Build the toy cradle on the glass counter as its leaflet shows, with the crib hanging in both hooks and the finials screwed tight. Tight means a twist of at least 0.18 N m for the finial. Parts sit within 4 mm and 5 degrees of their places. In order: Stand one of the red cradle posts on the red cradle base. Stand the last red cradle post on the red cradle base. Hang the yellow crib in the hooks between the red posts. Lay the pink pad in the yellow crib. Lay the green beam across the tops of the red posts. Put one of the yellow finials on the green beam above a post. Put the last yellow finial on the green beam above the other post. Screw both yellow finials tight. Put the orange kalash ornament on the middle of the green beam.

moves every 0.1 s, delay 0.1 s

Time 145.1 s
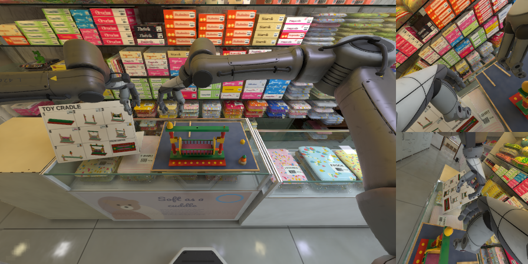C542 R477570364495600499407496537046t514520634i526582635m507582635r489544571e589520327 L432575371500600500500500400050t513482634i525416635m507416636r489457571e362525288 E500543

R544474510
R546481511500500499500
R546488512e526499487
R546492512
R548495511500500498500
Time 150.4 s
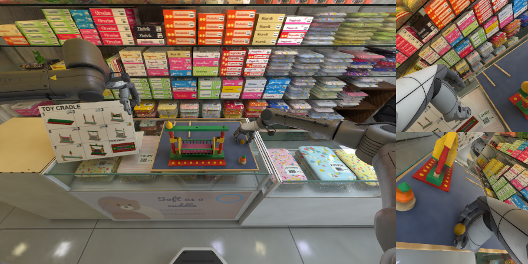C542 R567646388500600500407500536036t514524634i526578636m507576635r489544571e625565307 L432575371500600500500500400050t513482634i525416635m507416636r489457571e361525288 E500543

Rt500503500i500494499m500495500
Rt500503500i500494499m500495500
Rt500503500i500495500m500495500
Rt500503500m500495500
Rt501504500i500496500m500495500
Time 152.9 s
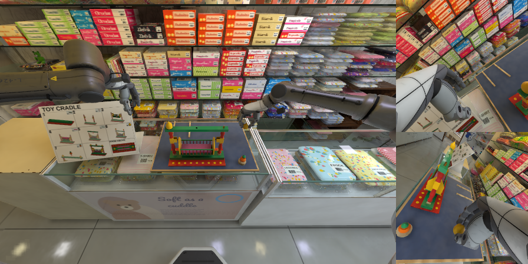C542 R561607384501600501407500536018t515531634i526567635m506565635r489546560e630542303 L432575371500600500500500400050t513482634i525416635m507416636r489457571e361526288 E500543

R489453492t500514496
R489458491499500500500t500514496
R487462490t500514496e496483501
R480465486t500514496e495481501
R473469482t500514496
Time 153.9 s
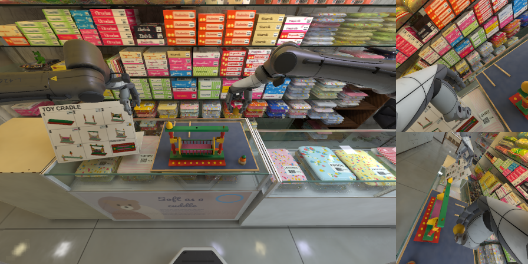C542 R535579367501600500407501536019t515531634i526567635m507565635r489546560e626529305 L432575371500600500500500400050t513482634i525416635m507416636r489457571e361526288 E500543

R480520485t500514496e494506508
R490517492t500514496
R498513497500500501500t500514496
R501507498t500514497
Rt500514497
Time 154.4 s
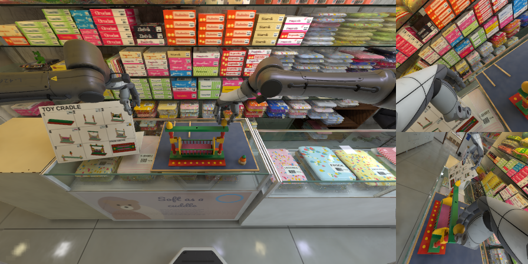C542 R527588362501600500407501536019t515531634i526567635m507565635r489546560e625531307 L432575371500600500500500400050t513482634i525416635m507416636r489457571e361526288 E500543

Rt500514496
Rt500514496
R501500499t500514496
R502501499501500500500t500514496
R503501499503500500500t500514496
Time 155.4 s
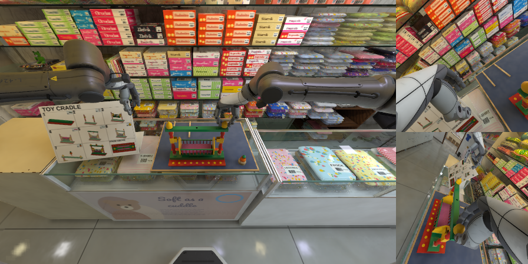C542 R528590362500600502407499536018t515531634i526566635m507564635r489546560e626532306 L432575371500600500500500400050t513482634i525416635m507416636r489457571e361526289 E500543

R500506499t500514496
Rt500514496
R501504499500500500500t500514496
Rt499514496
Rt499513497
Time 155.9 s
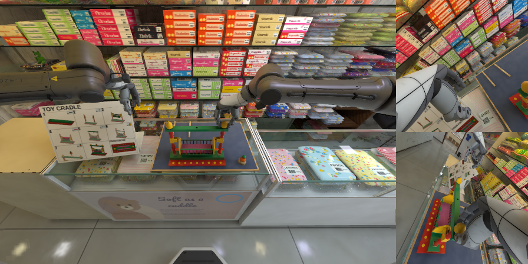C542 R528591362500600503407499536017t516532633i526566635m507564635r489546560e626533306 L432575371500600500500500400050t513482634i525416635m507416636r489457571e361526289 E500543

Rt499513497
R501498499t499513497
R501496499t499514496
R500496499501500500500t499514496
R500497499502500500500t499514496
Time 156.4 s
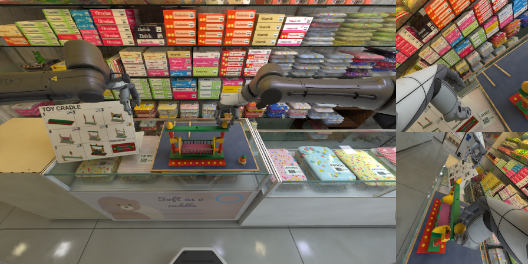C542 R528590362500600503407499536018t515531634i526566635m507564636r489546560e626533306 L432575371500600500500500400050t513482634i525416635m507416636r489457571e361526288 E500543

R501500498502500500500t499514496
R501503498t499514496
R500504499t499514496
R500504499t499514496
R501504499t499514496
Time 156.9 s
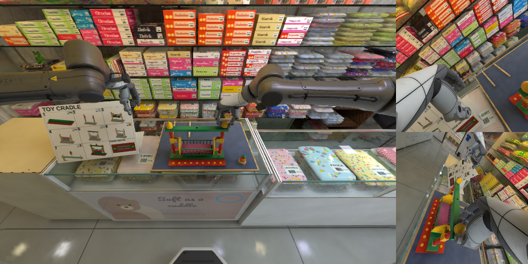C542 R528591362500600505407498536018t515531634i526566635m507564636r489546560e626533306 L432575371500600500500500400050t513482634i525416635m507416636r489457571e361526289 E500543

R501505498t499514496
Rt499514496
R501505499t499514496
Rt499514496
Rt499514496
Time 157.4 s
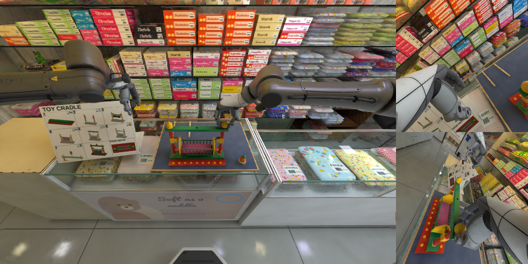C542 R528591363500600505407498536018t515530634i526566635m507564635r489546560e626534306 L432575371500600500500500400050t513482634i525416635m507416636r489457571e361526289 E500543

Rt499514496
R501500498500500500500t499514496
R501497498t499514496
R500497499t499514496
R499498500501500499500t499514497
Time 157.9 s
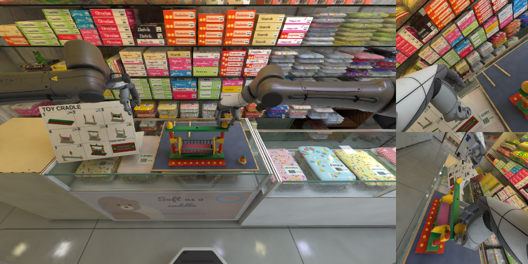C542 R528591362500600505407498536019t515531634i526566635m507564636r489546560e626533305 L432575371500600500500500400050t513482634i525416635m507416636r489457571e361526288 E500543

R499500499t499514497m500493497
R500502498t499514497
R501503498t499514496
R501504499t499514496
R500504499t499514496
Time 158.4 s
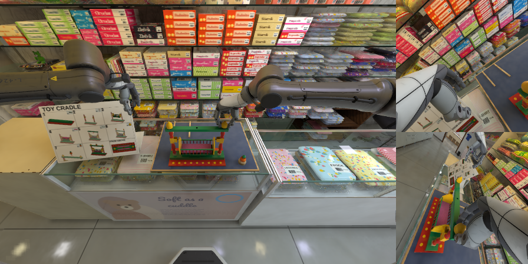C542 R528592362501600506407499536019t515530634i526566635m507564636r489546560e626534306 L432575371500600500500500400050t513482634i525416635m507416636r489457571e361526288 E500543

R500503499t499514496
Rt499514496
R501503499t500515496
Rt500515496
Rt500515496
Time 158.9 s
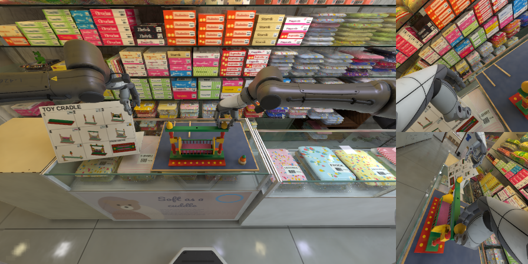C542 R528592363500600506407498536019t515530634i526566635m507564636r489546560e626535306 L432575371500600500500500400050t513482634i525416635m507416636r489457571e361526289 E500543

Rt500515496
Rt500515496
Rt500515496i499495499
Rt500515496
Rt500515496
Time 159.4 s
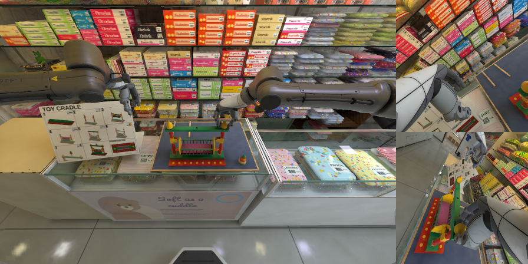C542 R528592363500600506407498536019t515530634i526566635m507564636r489546560e626535306 L432575371500600500500500400050t513482634i525416635m507416636r489457571e361526289 E500543

Rt500515496
Rt500515496
Rt500510498i499497499m499496498
Rt500502500i500499500m500499500
Rt500499500i500501500m500501500
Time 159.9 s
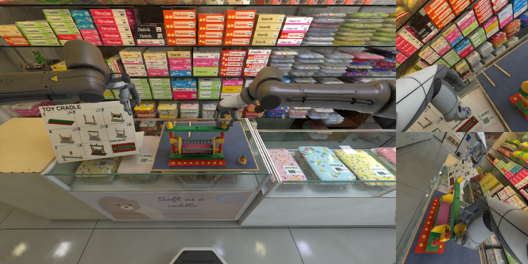C542 R528592363500600506407498536019t515530634i526566635m507564636r489546560e626535306 L432575371500600500500500400050t513482634i525416635m507416636r489457571e361526289 E500543

hold
Ri500502501m500501500
Rt500500499i500503501m500501500
Rt500497500i500506501m500504500
Rt499493500i500512501m500510500r500498504
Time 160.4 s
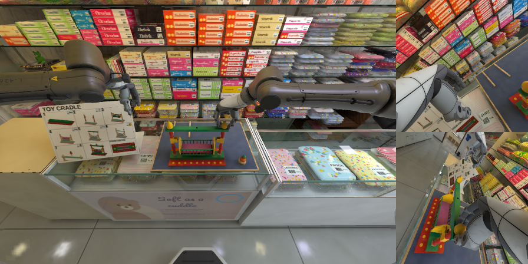C542 R528592363500600506407498536022t515527634i526566635m507566636r489546560e626535306 L432575371500600500500500400050t513482634i525416635m507416636r489457571e361526289 E500543

Rt499491500i500518501m500514500r500497507
Rt499491500i500522501m500513500r500497507
Rt499496500i500520500r500499506
Rt500499500i500515500
Rt500502500r500501503
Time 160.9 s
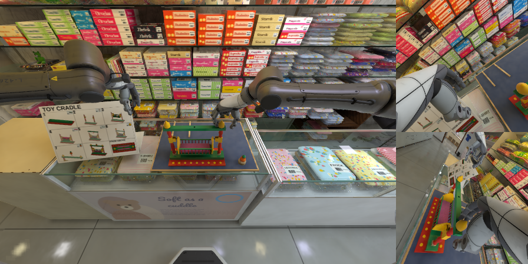C542 R528592363500600506407498536051t513517634i525585634m507583636r489543569e626535306 L432575371500600500500500400050t513482634i525416635m507416636r489457571e361526289 E500543

hold
R499502499499499499500i501505501 L502498498500499500500t500499500i500501500m500501500
R500501499499496499500i501503501 L511494496500496500500t500494500i500503500m500503499r500500499
R500499499499492499500i501502501 L521491494500492500500t500500501i500501500m500501500r500500501
R500496498498488499500i501500501 L534488492500488500500t500501500r500500501
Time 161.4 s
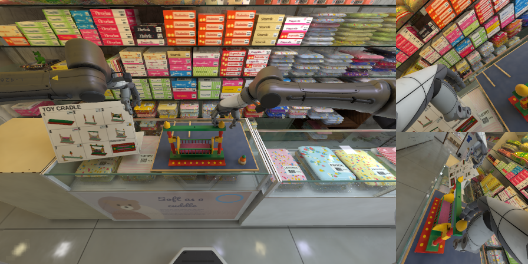C542 R528592363500600505405498532051t513519634i525590635m507583636r489544571e626535306 L435574370500600500505500400045t514479634i525418635m507418635r489457571e364525292 E500543

R501493498497485499500i501498501e490495509 L542489489500485500500e531491536
R501491498497483499500i500494500 L545494488500484501500e536491539
R500491498497482499500i500494500 L544502488500485501500e539495539
R500494498498483500500i499495499 L541513489500486500500e540502537
R500496498499484500500 L536520490500487500500e537507533
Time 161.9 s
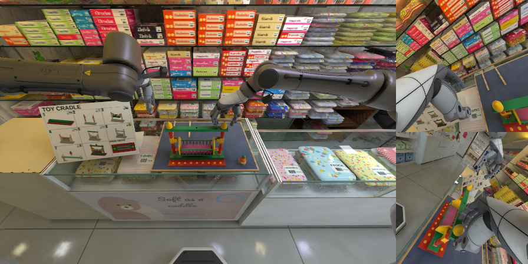C542 R528589362500600501400500502049t513519634i526584636m507583636r489544571e621534310 L457572365500600500532500405048t513481634i525418635m507417636r489457572e382522311 E500543

R499498498499484500500i500499500 L528520492500490501500e532509527
R499498499499484500500 L518515494500494501500e521506517
R499499499500483499500 L508508496500497500500e510504508
R499499498500483499500 Le503503503
R499499498500484500500
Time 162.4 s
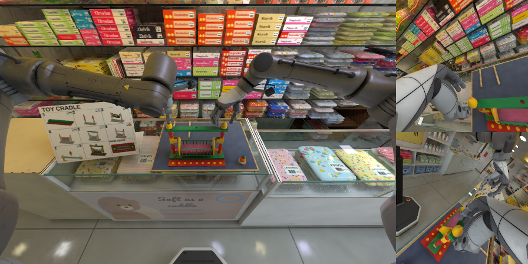C542 R528588361500600500404500471048t513519634i526583636m507583636r489544571e616537315 L468580362500600500545500411048t513481634i525418635m507417636r489457572e391524319 E500543

R499499499500484500500
R500500499499483499500
R500499499500483499500
R500499499500484500500
R500499498500484500500
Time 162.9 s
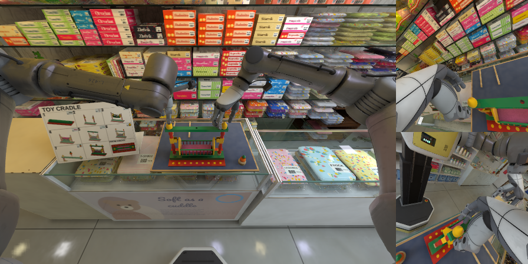C542 R528589361500600500418500442048t513519634i526583636m507583636r489544571e609540320 L468580362500600500545500410048t513481634i525418635m507417636r489457572e392524319 E500543

R500499498500483499500
R499499499500483499500
R499500499500484499500e482501510
R500500498500484499500
R500499498500483500500
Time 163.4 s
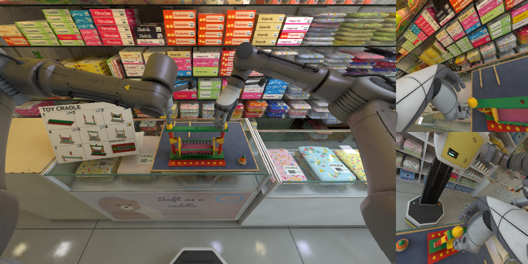C542 R528589361500600500441500420048t513519634i526583636m507583636r489544571e601541325 L468580362500600500545500410048t513481634i525418635m507417636r489457572e392524319 E500543

R500499499500483500500
R500499499500484499500
R500499498500484499500e482498508
R500499498500483500500
R500499499500484500500e484494506
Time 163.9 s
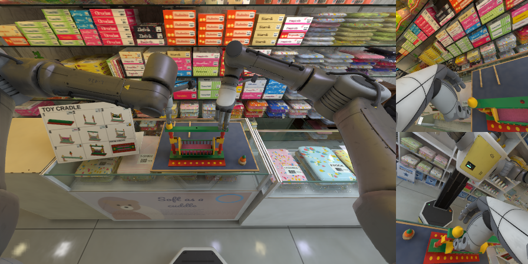C542 R528588361500600500469500405048t513519634i526583636m507583636r489544571e594541328 L468579362500600500544500410048t513481634i525418635m507417636r489457572e392524319 E500543

R500499499500488499500
R500499498500492499500e490493503
R500500498500496500500
hold
hold
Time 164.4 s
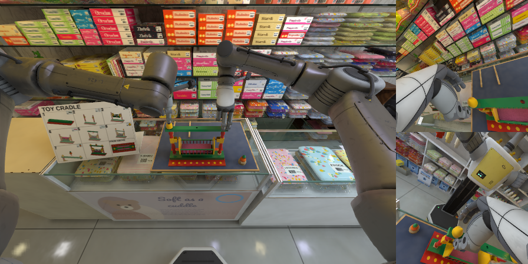C542 R528588361500600499486499401048t513519634i526583636m507583636r489544571e591538329 L468580362500600500545500410048t513481634i525418635m507417636r489457572e392524319 E500543

hold
hold
hold
R501499498
hold
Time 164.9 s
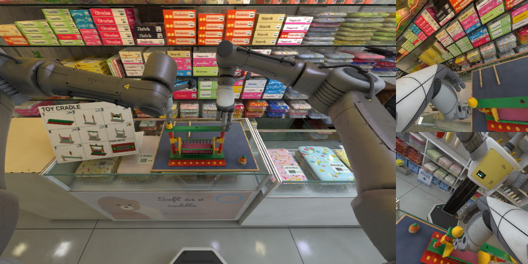C542 R528588361500600499486499401048t513519634i526583636m507583636r489544571e591538329 L468580362500600500545500410048t513481634i525418635m507417636r489457572e392524319 E500543

hold
hold
hold
hold
hold
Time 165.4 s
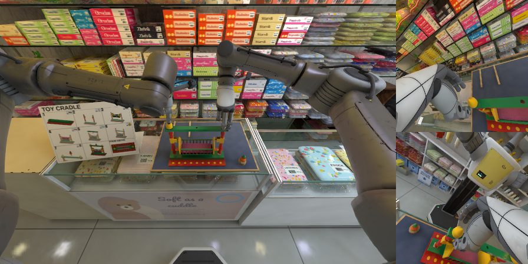C542 R528588361500600499486499401048t513519634i526583636m507583636r489544571e591538329 L468580362500600500545500410048t513481634i525418635m507417636r489457572e392524319 E500543

hold
hold
hold
hold
R499504499e495499502 L500506499
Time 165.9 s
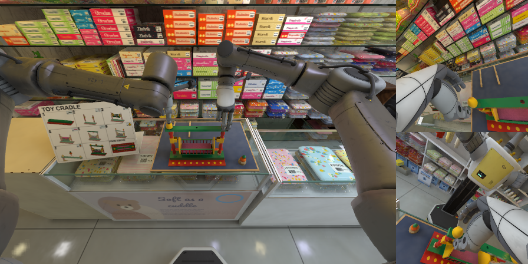C542 R528588361500600499486499401048t513519634i526583636m507583636r489544571e591538329 L468580362500600500545500410048t513481634i525418635m507417636r489457572e392524319 E500543

R499507500501500500500e495498502 L500512499
R499504500 L500515498
R500501499 L500515498
L500515498
Rt500501500i500498500m500497500 L500514498t500499500i500502500m500502500
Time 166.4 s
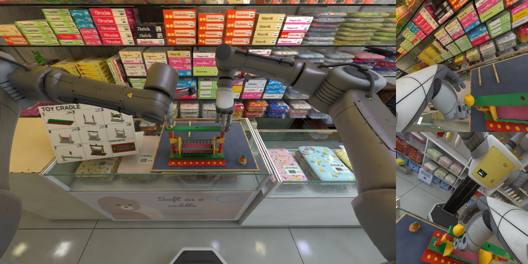C542 R528590361500600500486500401048t513519634i526583636m507583636r489544571e591537329 L468587362500600500544500410048t513481634i525418635m507417636r489457572e392529320 E500543

Rt501505500i500495500m500494499 L500508499t501495501i500505500m500505500
Ri500495500m500494499 Li500505500m500505500
Rt501504500i500495500m500494500 Lt501496500i500505500m500505500
Rt501504500i500495500m500495500 Lt501495500i500505500m500505500
Rt501504500i500494500m500495500 Lt501495500i500505500m500505500
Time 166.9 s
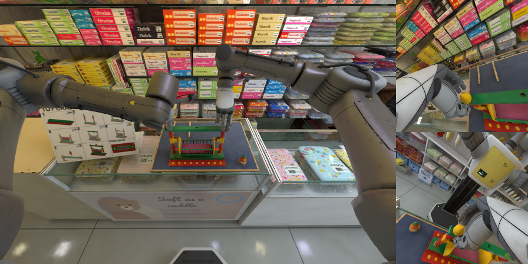C542 R528590361500600500486500401035t514524634i526576636m507575635r489544571e591537329 L468590361500600500545500410036t514476634i525424635m507424636r489457572e392531320 E500543

Rt501504500i500494500m500495500 Lt501496500i500505500m500505500
Rt501504500i500494500m500495500 Lt501495500i500505500m500505500
Rt501504500i500494500m500495500 Lt501495500i500505500m500506500
Rt501504500i500494500m500495500 Lt501495500i500505500m500506500
Rt500501500i500499500m500499500 Lt500501500i500501500m500506500
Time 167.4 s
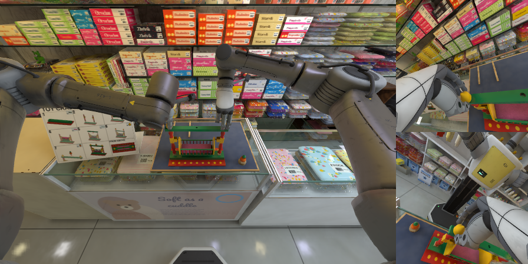C542 R528590361500600500486500401022t515529634i526567636m507568636r489544571e591537329 L468590362500600500545500410022t515469635i526431636m507432636r489457572e392531320 E500543

Rt500506499i499497499m500498499r500500499 Lm500506499
R500499499500502500500t501512497i499495498m499496498r500500497 L501499499500502500500t501494499i500504499m500501499r500500499
R500499499500508500500t501516495i499493497m499494497 L501499499500508500500t502486497i499506498m500502498r500500497
R500499498500515500500t501514496r500500497 L500499498500515500500t502487497
R500499498500524500500t501514496i498491497m500493497r500500497 L500499498500524500500t501488497i499507498m500504498r500500497
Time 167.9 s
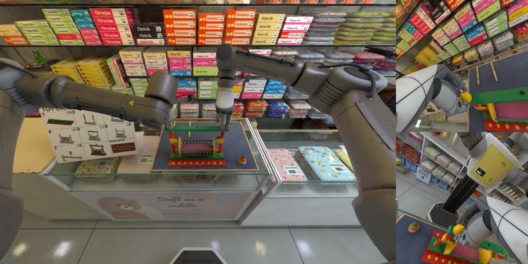C542 R528590361500600500477500403019t515531634i526567635m506567635r489544569e593537328 L468590362500600500537500407019t515468635i526432636m507435635r489457570e389531319 E500543

R500499498501531500500t501514497r500500497e523497490 L500499498500531499500t501488497i499508498r500500497e473502481
R500498498501534501500t501514497m500494498r500501497 L500499498500534499500t501486496i499509497m500505498r500500497
R501498498500535501500t501514496r500501497 L500499498500535499500t501485496i498510497r500500497
R501499499500536501500t501515496r500501497e527495484 L501499499500536499500t501484496m499506498r500499497
R501499499500535501500t501515496r500501497 L500499499500535499500t501484496r500499497
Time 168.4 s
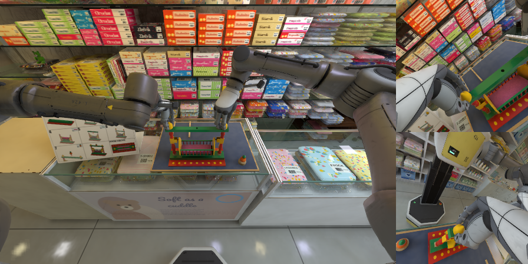C542 R528591361501600500426501432019t515531634i526567635m506566635r489545564e608535321 L468591361499600500478500402018t515468634i526432635m507436635r489456565e376532308 E500543

R501499499501535501500t501515496 L500499499500535499500t501484495r500499497
R500499499501535501500t501515496r500501498e523489481 L500499499500535499500t501484495m500505498
R500499499501535501500t501515496 L500499499500535499500t501484495m500504498r500499498
R501499499501535501500t501515496 L500499499499535499500t501484495
R501499499501536501500t500515496e514481482 L500499499499535499500t501485495r500498499
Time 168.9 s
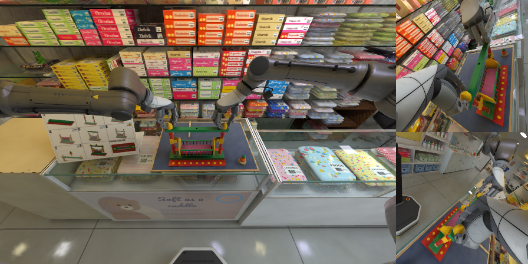C542 R527591361501600500400501493019t515531634i526567635m506566635r489546560e620528310 L468591362499600500422499437017t516468634i526432636m506436635r489455561e371529303 E500543

R501499500501535500500t500515496 L501499499500535499500t501485495
R501499499501535500500t500515496 L501499498500535499500t501485496
R500499498501535501500t500515496 L501499498499535500500t501485496
R500499498501535501500t500515496 L501498498499535500500t501485496e519511521
R500499499501535500500t500515496 L501498498499535500500t501485496
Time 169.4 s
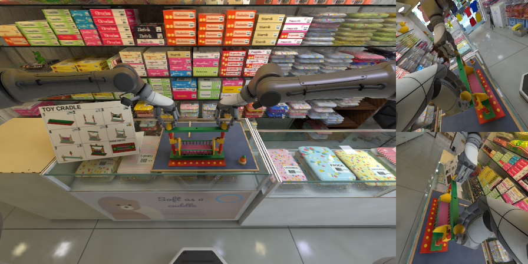C542 R528591362501600499417501556019t515531634i526567635m506566635r489546560e624521304 L468591362500600501400500498018t516468634i526432636m506436635r489453560e376532309 E500543

R500499499502535500500t500515496 L501498498499536500500t501485496
R500499499502535500500t500515496 L500499498499536500500t501485496i499511497
R500499499501535500500t500515496 L500499498499535501500t501485496e530510524
R500499499501535500500t500514496 L500498497499535501500t500485496
R500499499501535500500t500514496 L500498498499535501500t500486496
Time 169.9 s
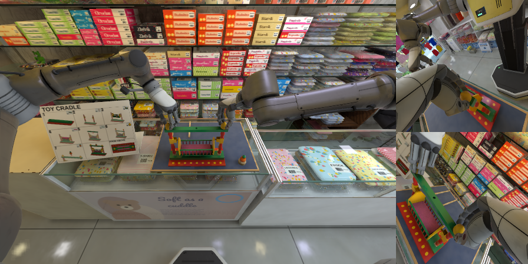C542 R528591362500600500470500595019t515531634i526567635m506566635r489546560e619525310 L468591361501600501421500561017t516467634i526431636m506436635r489453560e389538320 E500543

R500499499500535499500t500514496e472495521 L500499498500535501500t500486496e533504520
R500499498500534499500t500514496 L500499498500535501500t500486496
R500499498500533499500t499514496 L499498498500533501500t500486496
R500499498500527499500t499514496 L499498498500527501500t500486496i498512496e524502511
R500499499500520499500t499511497i499493498m500497499 L499499498500520501500t500489497i498509497m500504499e519496508
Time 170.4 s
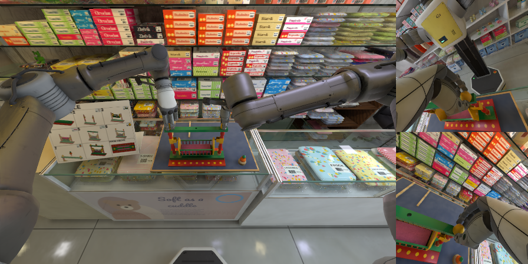C542 R528591361499600500533500594019t515531634i526567635m506565635r489546560e605523319 L468590361501600500473500596017t516467634i527431636m506436635r489453560e403540327 E500543

R500499498500511499500t500504499i500498500m500499500 L499499499500510501500t500496499i499503499m500501499
Rt500500499i500501500m500501500 L500498499500503501500t500500499i500499500m500499500
R500499499t500499500m500501500 Lt500501500
Ri499501500m500502500 L499499498i500499500m500499500
Ri500501500 Li500499500m500499500
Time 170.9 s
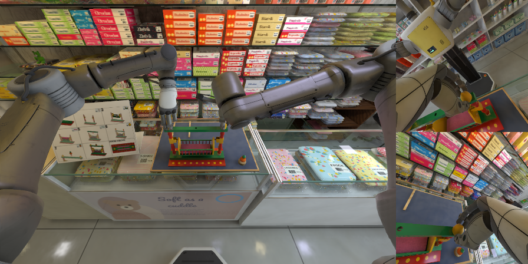C542 R528591362500600500546500589022t515529634i526568636m507566635r489546560e602522321 L468590361500600500487501599021t515469634i526430636m506435635r489453560e405539328 E500543

Rt500498500i500503500m500503500 Lt500502500i500497500m500497500
Rt499494500i500508500m500508500r500499503 Lt499506500i500494500m500491500r500501503
Rt499491500i500510500m500511500r500498506 Lt499508500i500492500m500487500r500503507
Rt499491500i500510500m500512501r500497507 Lt498510499i499492499m500488500r500503507
Rt499495500r500499506 Li499494499m500492500r500502506
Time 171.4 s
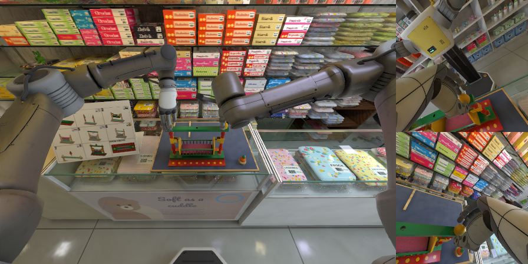C542 R528591362500600500546500589039t514522634i526578636m507577635r489544565e602522321 L468590361500600500487500599038t514476634i526422636m506423635r489455565e405539328 E500543

Rt500499500m500504500r500500505 Lt499504500r500501504
Lr500500503
hold
R500499498500498500500 L500499499500498500500
R500498499500490500500 L500498499500490500500
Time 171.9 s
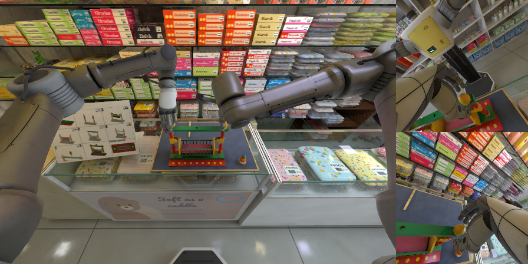C542 R528591361500600500545500589047t513519634i526582636m507583635r489544571e602522321 L468590361500600500486500599048t513482634i525417635m506417635r489457571e405539328 E500543

R500497499500481500500e516501491 L500497498501481500500e489496495
R500496499500469500500 L501496498501469500500m501500500
R500495498500459500500 L500495498500459500500
R500495498500455501500e535504474 L500495499500455499500e466492481
R500495498500454501500e530501475 L500495500500455499500
